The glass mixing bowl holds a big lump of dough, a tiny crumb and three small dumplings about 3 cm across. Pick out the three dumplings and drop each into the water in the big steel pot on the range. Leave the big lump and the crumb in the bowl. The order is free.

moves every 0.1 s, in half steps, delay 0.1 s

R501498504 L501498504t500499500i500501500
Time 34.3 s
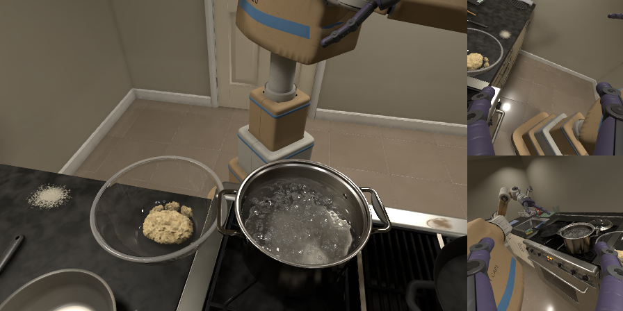C543 R477541494559507420422532446126t500426646i500574647e438563602 L549555413417550525504459591126t500575646i500426647e644558420

L488512495502498500500t500488500i500512500
L468532481504496499500i500512500
L449550469507496496500t500489500i500511500
L439562462509494496500t500493500i500511500
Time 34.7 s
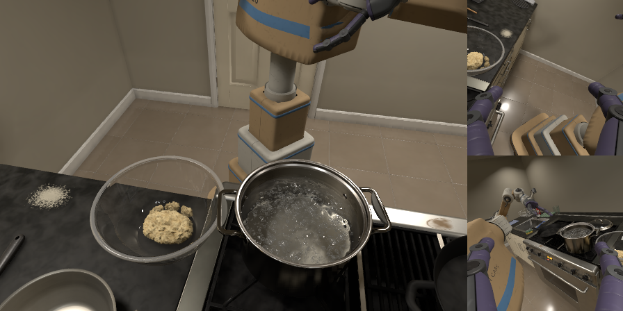C543 R477541494559507420422532446126t500426646i500574647e438563602 L544560410417550526502457590110t500563646i500437647e643558418

L434566459509492496500t500494500i500511500
L432564459509492494500t500495500i500511500
L427562456506490492500t500494500i500511500
L427560454505488488500t500493500i500511500
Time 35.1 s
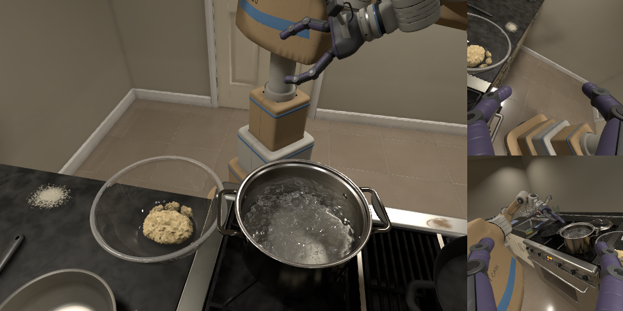C543 R477541494559507420422532446126t500426646i500574647e438563602 L526576399419552526495450586087t500555646i500451647e633555406

L425556455505488486500t500492500i500510500
L423552455504488483500t500492500i500505500
L420548452502486477500t500492500i500503500
L420542452501486473500t500492500
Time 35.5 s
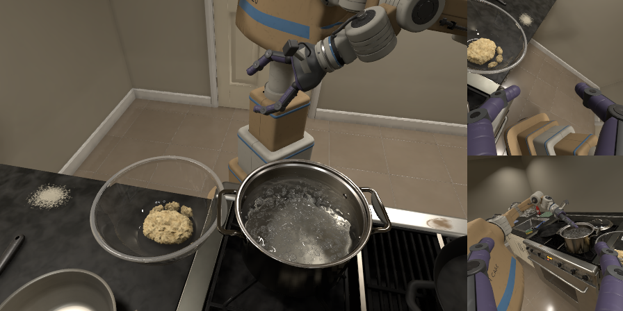C543 R477541494559507420422532446126t500426646i500574647e438563602 L510589388425562522481448583068t500545646i500460647e615553392

L420534454499486469500t500496500i500515498e374488451
L426528459496486466500t500498500i500501500
L434518465491486465500
L442514473491486465500
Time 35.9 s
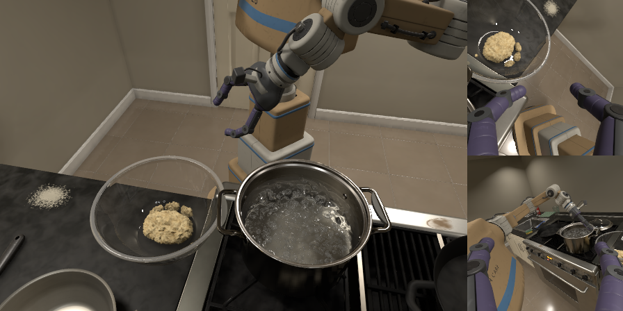C543 R477541494559507420422532446126t500426646i500574647e438563602 L494597378440579515462455581060t500540646i500464647e587549384

L449508476491486465500e372450509
L452506475489488466500e370444524
L452502475487488466500e364444542
L455504478489488466500e356446565
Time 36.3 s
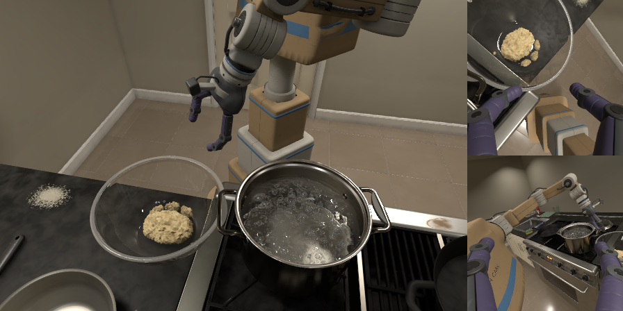C543 R477541494559507420422532446126t500426646i500574647e438563602 L484599373458591508448469580062t500540646i500462647e567541386

L463500483491490471500e357460579
L472496486490492478500e373486584
L483492492491494488500
L493490498
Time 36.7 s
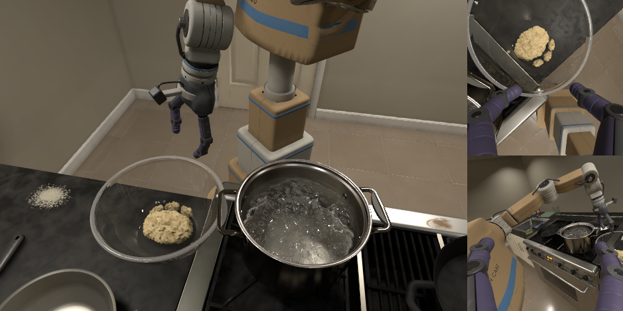C543 R477541494559507420422532446126t500426646i500574647e438562602 L477600368477597500438485577062t500540646i500462647e536533403

L502496501498500499500
hold
hold
hold
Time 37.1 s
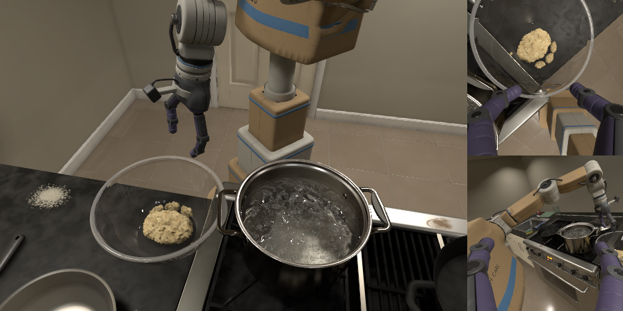C543 R477541494559507420422532446126t500426646i500574647e438563602 L476600368478597499438487577062t500540646i500462647e533534405

hold
R504498501
R504508501e498518490 L507508504e507506496
R504524501e497540486 L507524504e515514492
R502536500e497552488 L507540502e513526493
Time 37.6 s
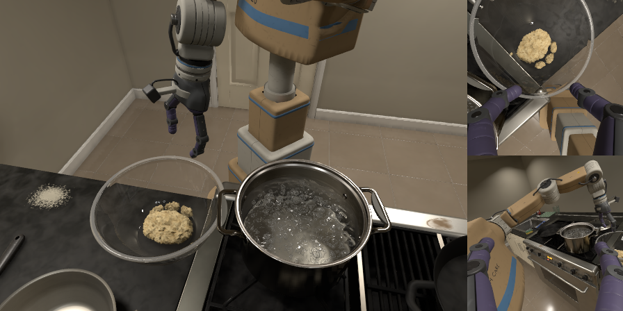C543 R477542494559507420422532446126t500426646i500574647e438564602 L476601368478597499438487577062t500540646i500462647e535534404

R502546500e498556492 L505550503e511534493
R502546501e498556492 L503548503e505538497
R502540501e498552492 L505540503e502538500
R502536501e498548490 L505536503e500536502
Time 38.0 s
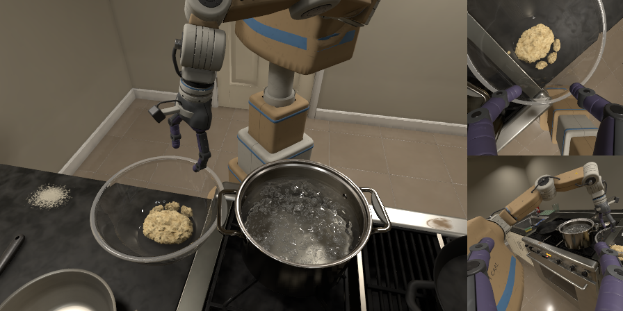C543 R477552494559507420422532446126t500426646i500574647e438576601 L476611368478598499438487577062t500540646i500462647e538540402

R504540501e498550490 L503538503e499538502
R504540501e498550490 L504538501e499538502
R502530501e495546489 L504530501e497534505
R502516501e495532487 L505516503e497522505
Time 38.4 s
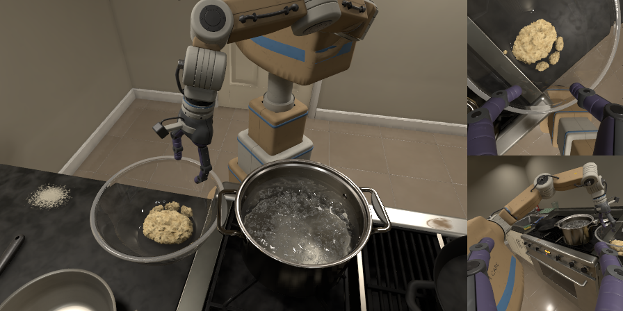C543 R477561494559507420422532446126t500426646i500574647e437587599 L477620368478598499438487577062t500540646i500462647e539547402

Le495508505
hold
hold
hold
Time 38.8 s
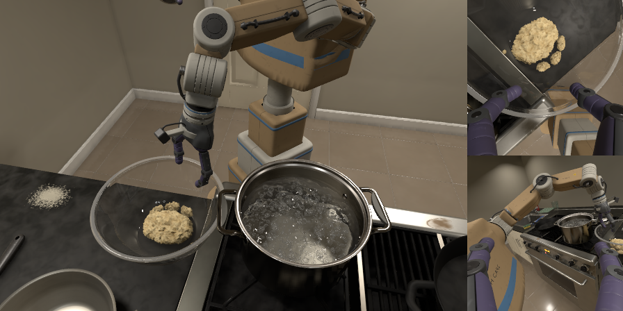C543 R477563494559507420422532446126t500426646i500574647e437591598 L477622368478597499438487577062t500540646i500462647e540549402

L500504502t500499500i500501500
L496524499t500488500i500512500
L488548495e471548501
L482568492t500488499i500512499
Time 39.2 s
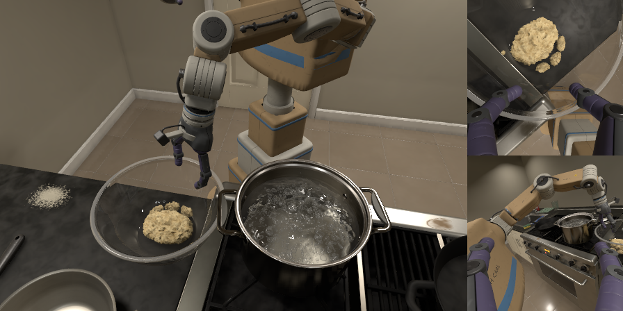C543 R477563494559507420422532446126t500426646i500574647e437591598 L476625368478597499438487577057t500537647i500464647e539551402

L480582493t500491498i500513497
L483580496t500497500i500503500
L490574500t500490497i500514496
L497562503t500501501i500497501
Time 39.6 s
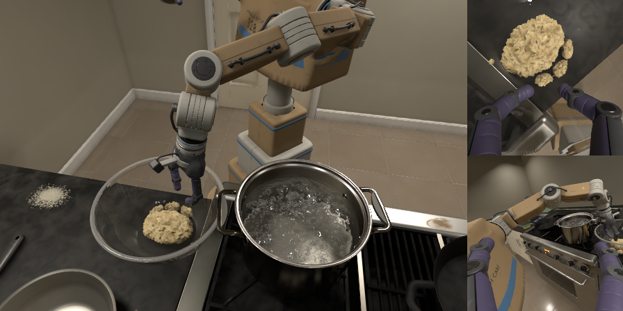C543 R477563494559507420422532446126t500426646i500574647e437591598 L471644366478598499438487577030t500524646i500478646e531567403

L501546506
L505522505
hold
hold
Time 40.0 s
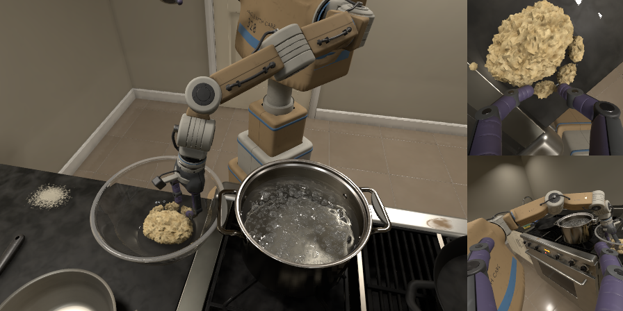C543 R477563494559507420422532446126t500426646i500574647e437591598 L470653366478598499438487577031t500524646i500477646e531571403

hold
hold
L505496503
L507494504
hold
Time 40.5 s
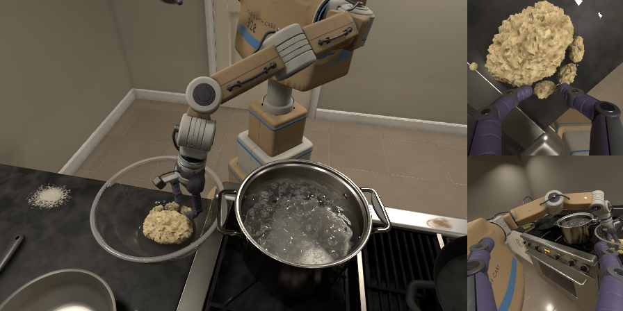C543 R477563494559507420422532446126t500426646i500574647e437591598 L470652367478597499438487577032t500525646i500476646e531570403

L507498504
hold
hold
hold
L505502503
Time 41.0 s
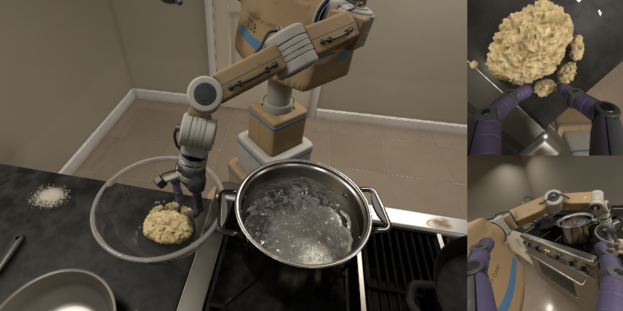C543 R477563494559507420422532446126t500426646i500574647e437591598 L471652367478597499438487577033t500525646i500476646e532570402

L505506505
L505508505
L505508505
L505508505
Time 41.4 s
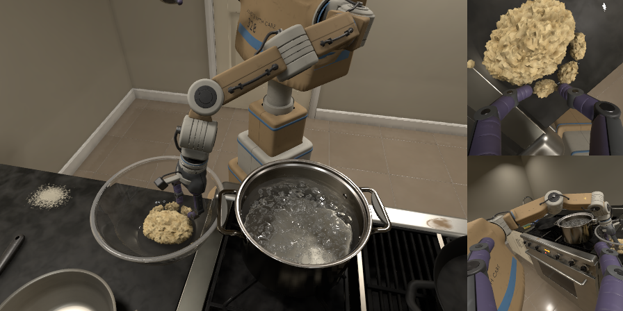C543 R477563494559507420422532446126t500426646i500574647e437591598 L471654367478597499438487577033t500525646i500476646e532570402

L505508503
L505508503e491518504
L505508505e491520506
L505510505
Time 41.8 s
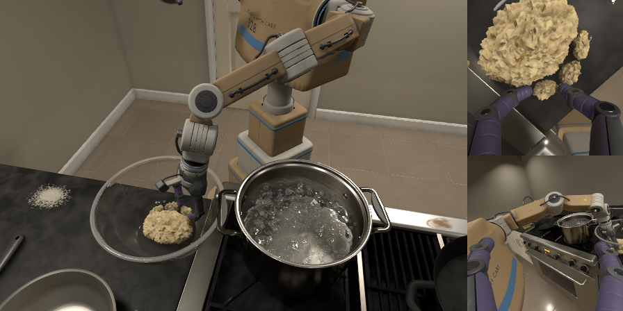C543 R477563494559507420422532446126t500426646i500574647e437591598 L471657368478597499438487577033t500525646i500476646e532573402

L505508505
L506510507
L505496503
hold
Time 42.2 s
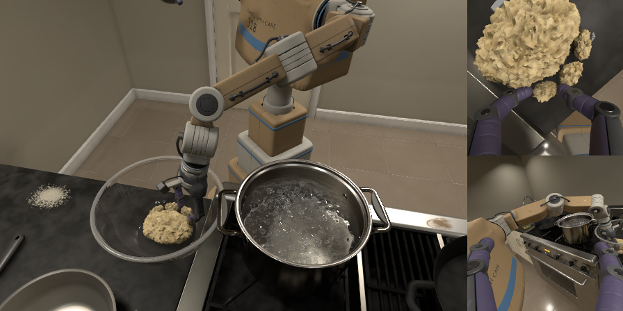C543 R477563494559507420422532446126t500426646i500574647e437591598 L471657367477597499438486577031t500523646i500476646e532574401

Lt500502500
hold
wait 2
L505496505t500496500i500504500
hold
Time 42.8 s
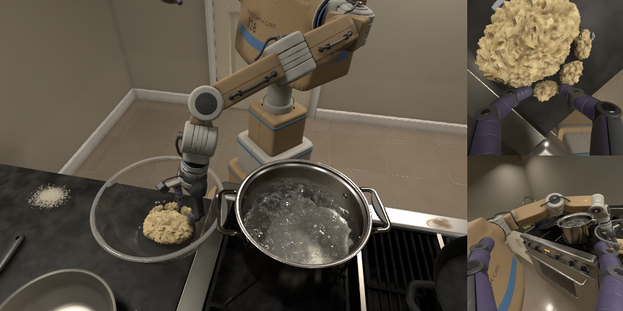C543 R477563494559507420422532446126t500426646i500574647e437591598 L471657367478597499438487577033t500525646i500476646e532574402

Lt500496500i500505500
Lt500496500i500504500
L505498503t500496500i500504500
Lt500496500i500505500
Lt500496500i500505500
Lt500495500i500505500
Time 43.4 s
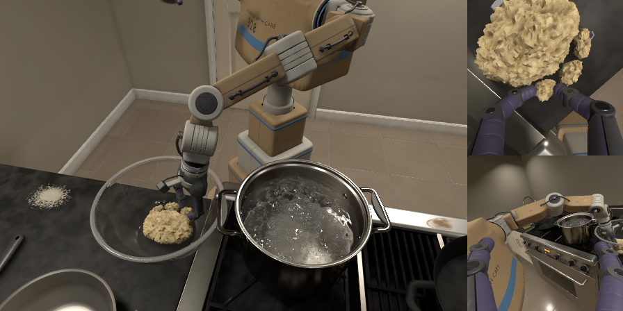C543 R477563494559507420422532446126t500426646i500574647e437591598 L471657368478597499438487577019t500518646i500483647e532573402

Lt500495500i500505500
Lt500495500i500506500
Lt500494500i500506500
Lt500494499i500507499
Lt500493499i500508499
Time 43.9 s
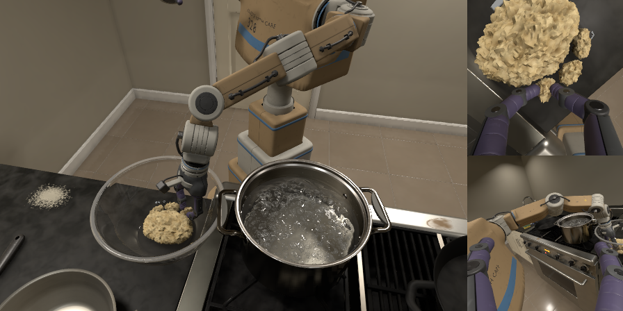C543 R477563494559507420422532446126t500426646i500574647e437591598 L471657368478597499438487577010t500513647i500487648e532573402

Lt500493499i500508499
Lt500497499i500505498
Lt500496498i500506497
L505492503500500502500i500507497
L504478501500498502500
L504458499499496504500t500496499
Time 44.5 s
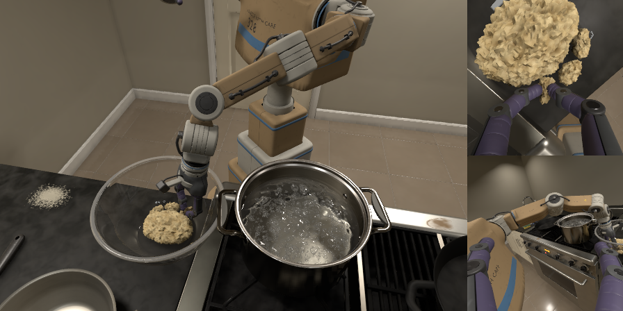C543 R477563494559507420422532446126t500426646i500574647e437591598 L471656368477597499438486577004t500510647i500489648e533572401

L501444498499496504500
L501444498499496504500
L500448498499496504500
L502464501
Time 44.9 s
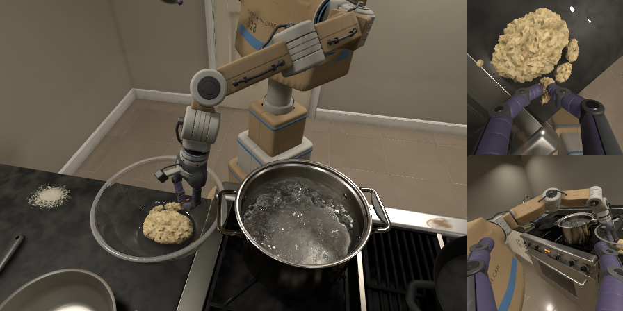C543 R477563494559507420422532446126t500426646i500574647e437591598 L471646367474597497436485576003t500510647i500490647e535566400

hold
hold
hold
L510464500497494505500
